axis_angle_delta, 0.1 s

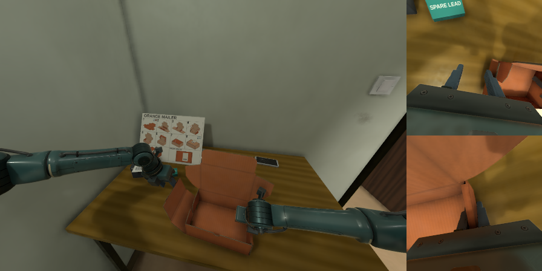R 449 -103 21, 43 -5 -90, -10 -100 0, 14. L 486 235 108, 27 -20 -94, -9 -98 18, 50. Base. Head 11 29. Camera 117 18 573, 86 16 -49, 18 -98 0

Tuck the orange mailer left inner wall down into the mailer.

right position: 0.0 -0.3 -0.9; rotation: -0.31 -0.94 -0.15 1.1
left position: -0.5 -4.6 1.3; rotation: -0.81 -0.57 0.15 7.1; gripper: 5.0
base: 0.0 0.0 0.0
